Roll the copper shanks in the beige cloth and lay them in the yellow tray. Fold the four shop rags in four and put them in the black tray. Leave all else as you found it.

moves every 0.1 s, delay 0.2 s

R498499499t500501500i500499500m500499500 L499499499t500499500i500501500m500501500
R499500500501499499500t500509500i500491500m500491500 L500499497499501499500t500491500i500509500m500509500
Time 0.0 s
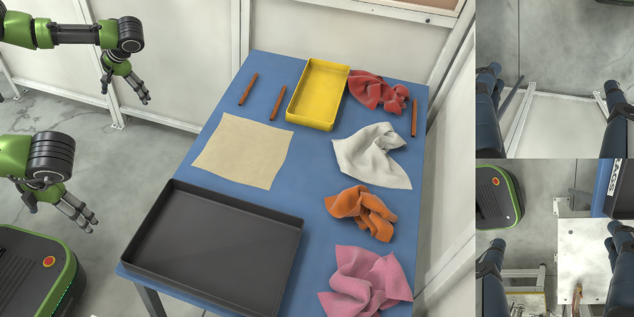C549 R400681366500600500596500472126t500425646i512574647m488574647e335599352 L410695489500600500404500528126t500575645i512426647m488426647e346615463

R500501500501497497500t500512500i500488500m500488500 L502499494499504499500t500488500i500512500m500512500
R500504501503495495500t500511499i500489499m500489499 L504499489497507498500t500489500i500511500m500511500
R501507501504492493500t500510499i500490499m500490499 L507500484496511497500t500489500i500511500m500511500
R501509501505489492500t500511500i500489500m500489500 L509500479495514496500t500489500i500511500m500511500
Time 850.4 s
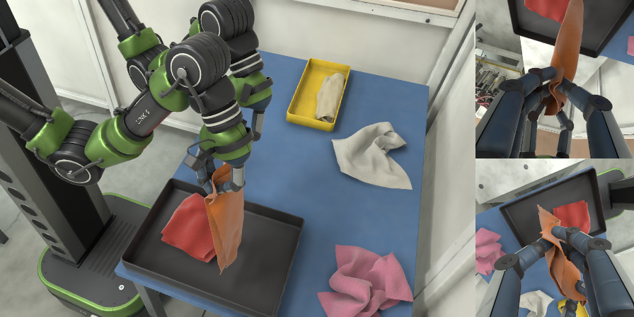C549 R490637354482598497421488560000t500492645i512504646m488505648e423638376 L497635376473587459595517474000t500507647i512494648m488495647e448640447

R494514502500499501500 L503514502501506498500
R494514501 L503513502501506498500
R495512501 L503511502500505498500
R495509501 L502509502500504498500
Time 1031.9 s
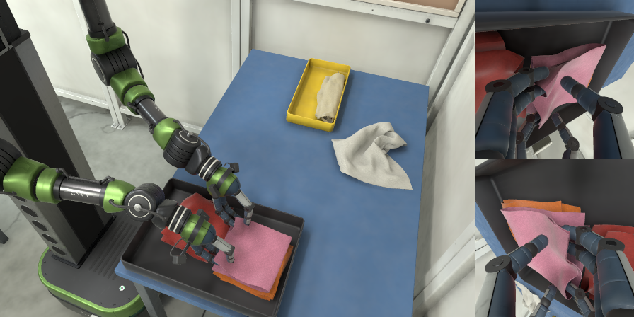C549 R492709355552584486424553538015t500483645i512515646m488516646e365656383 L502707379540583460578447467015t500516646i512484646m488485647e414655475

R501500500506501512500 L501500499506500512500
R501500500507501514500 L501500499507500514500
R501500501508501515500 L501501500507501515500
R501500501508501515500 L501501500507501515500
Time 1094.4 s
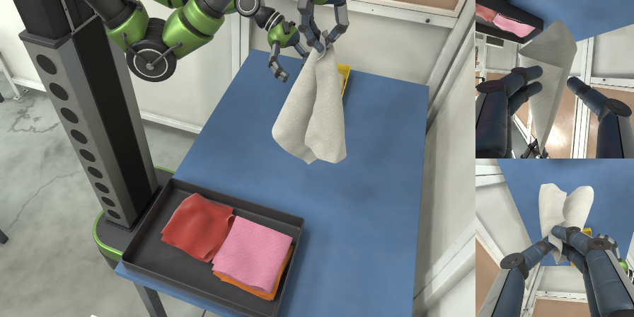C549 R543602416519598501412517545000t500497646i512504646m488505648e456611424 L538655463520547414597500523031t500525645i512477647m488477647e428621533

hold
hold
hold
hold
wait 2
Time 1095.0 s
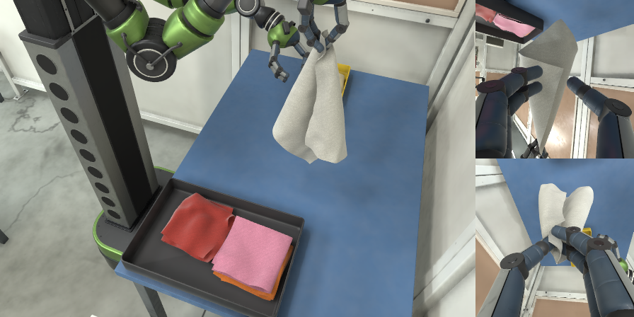C549 R543602416519598501412517545000t500497646i512504646m488505648e456611424 L538655463520547414597500523031t500525645i512477647m488477647e428621533

hold
hold
hold
hold
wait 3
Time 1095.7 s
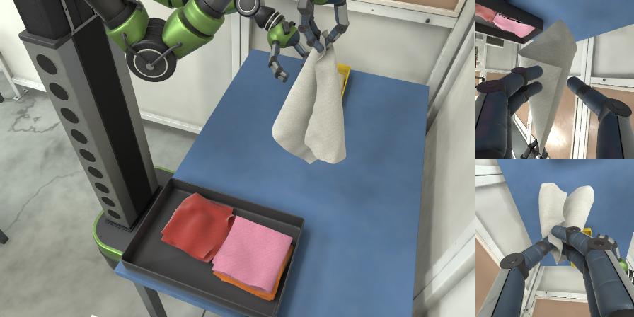C549 R543602416519598501412517545000t500497646i512504646m488505648e456611424 L538655463520547414597500523031t500525645i512477647m488477647e428621533

hold
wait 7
L500499500t500504500i500496500m500496500
R498500501500499500500 L502499501t500513500i500487500m500487500
R498500502500498500500 L505499501500501499500
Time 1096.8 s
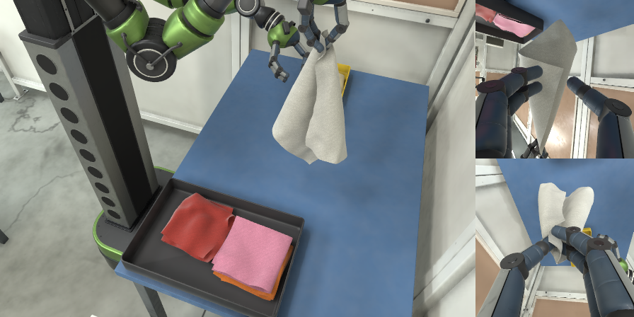C549 R543602416519598501412517545000t500497646i512504646m488505648e456611424 L538655463520547414597500523031t500525645i512477647m488477647e428621533

R497500503500497500500 L507498502
R496499504500496500500 L509498503500502499500
R496499505500496500500 L509497503500502500500
R496499505500496500500 L510498503501502500500
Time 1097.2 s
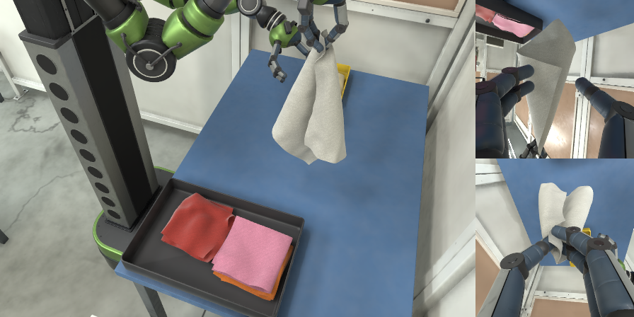C549 R543602416519598501412517544000t500497646i512504646m488505648e456612424 L540655463520547414597500522054t500536645i512465647m488465647e429622532

R496499505500496500500 L510498503501502500500
R496499505500496500500 L511498503501502500500
R495500505500496500500 L510498502500502500500
R495500505500496500500 L511497502500502500500
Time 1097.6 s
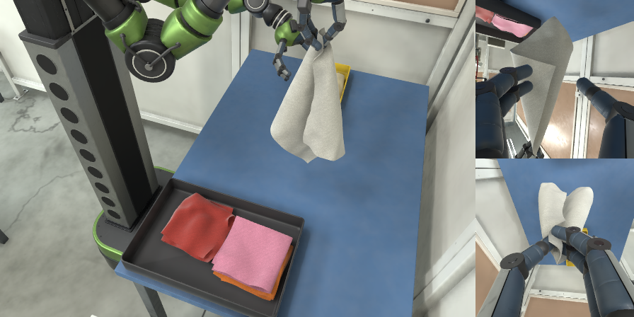C549 R542602418519598502410517540000t500497646i512504646m488505648e455612424 L543655464518547414598500520056t500537645i512464647m488464647e432622531

R495500505500496500500 L510498501501502500500
R496499505500495500500 L510498501501502500500
R496499505500495500500 L510498501501502500500
R496499504500496500500 L511497500500502500500
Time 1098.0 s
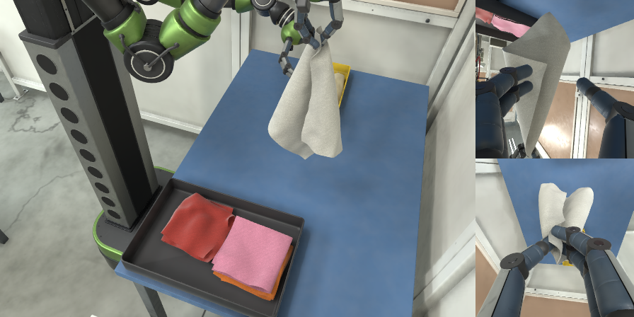C549 R541602420519598503408517536000t500497646i512504646m488505648e454613424 L547654464516547413598500518056t500537645i512464647m488464647e436623529

R496500504500496500500 L511498500500503500500
R495500505500496500500 L511498499501503500500
R495499505500496500500 L510498499501503500500
R495499505500496499500 L510498498501504500500
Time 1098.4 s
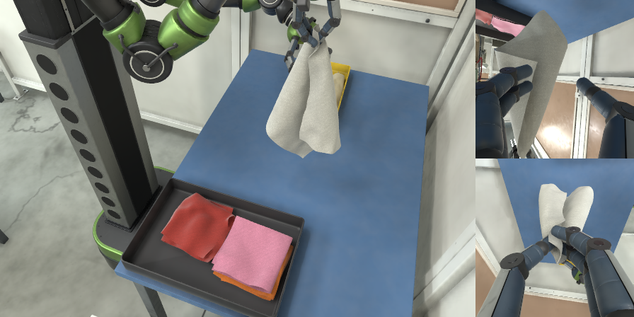C549 R540602421519598504406516531000t500497646i512504646m488505648e454613424 L551654465514548413599500515056t500537645i512464647m488464647e441624528

R496499505500496499500 L510498498501504500500
R496499505501495500500 L511498497500504500500
R496499504501495500500 L510498497500504500500
R496499504500496500500 L510499497500504500500
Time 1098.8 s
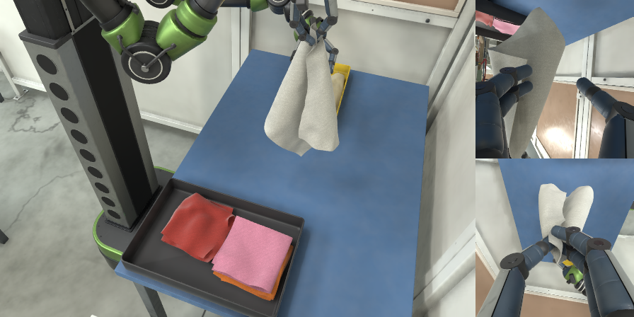C549 R539602423519598504405517527000t500497646i512504646m488505648e452613424 L554654464510549413599500511056t500537645i512464647m488464647e446624526

R496500504500496500500 L510498496501504499500
R496500505500496500500 L510499496501504499500
R496500504500496500500 L509498496
R496499503500497500500 L506499497501503500500
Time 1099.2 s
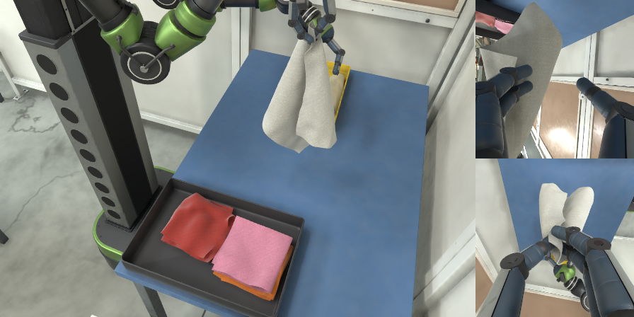C549 R538602424518598506404517522000t500497646i512504646m488505648e452614424 L558653463506549413600500507056t500537645i512464647m488464647e452625525

R497499502 L505498497
R497499502500499500500
R498499501500499500500
hold
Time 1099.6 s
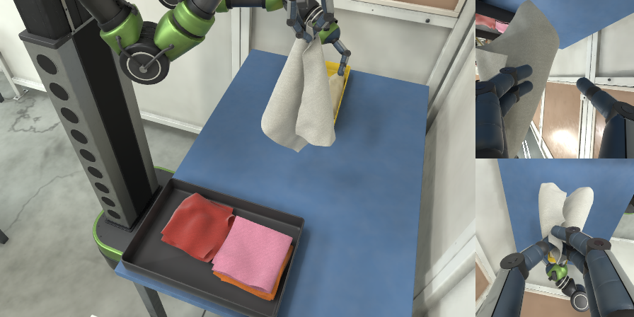C549 R537602426518598506403517519000t500497646i512504646m488505648e452614425 L561653462503550413600499503056t500537645i512464647m488464647e456624525

hold
hold
hold
hold
R498500499
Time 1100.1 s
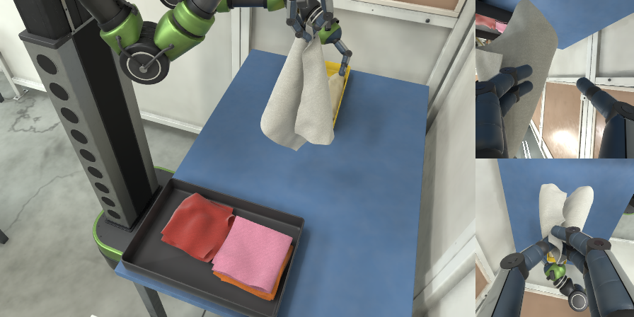C549 R537602426518598506403517518000t500497646i512504646m488505648e452614425 L561653462503550413600499503056t500537645i512464647m488464647e457624525

hold
hold
hold
hold
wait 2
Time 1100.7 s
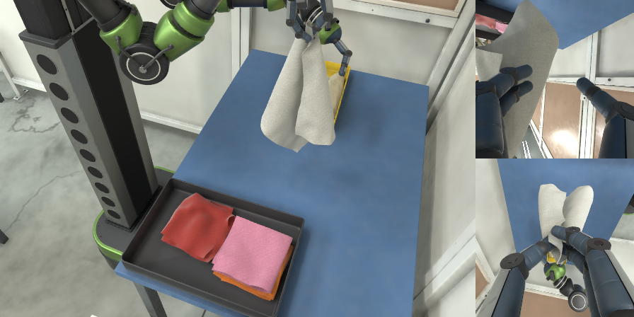C549 R537602426518598506403517518000t500497646i512504646m488505648e451614424 L561653462503550413600499503056t500537645i512464647m488464647e457624525

hold
hold
hold
hold
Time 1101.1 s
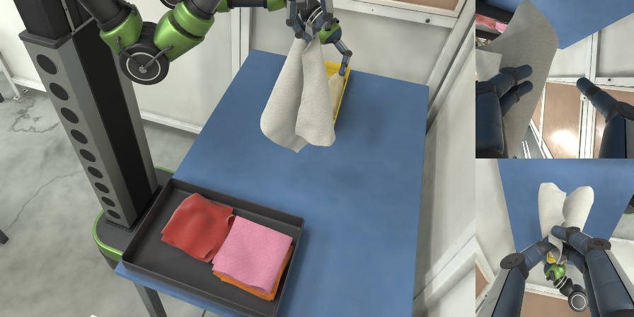C549 R537602426518598506403517518000t500497646i512504646m488505648e451614424 L561653462503550413600499503056t500537645i512464647m488464647e457624525

hold
hold
hold
hold
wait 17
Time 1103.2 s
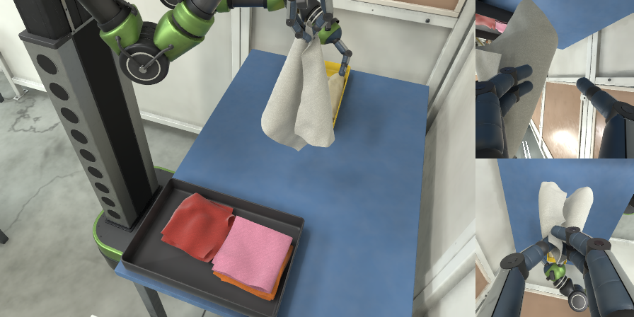C549 R537602426518598506403517518000t500497646i512504646m488505648e451614424 L561653462503550413600499503056t500537645i512464647m488464647e457624525

hold
hold
hold
hold
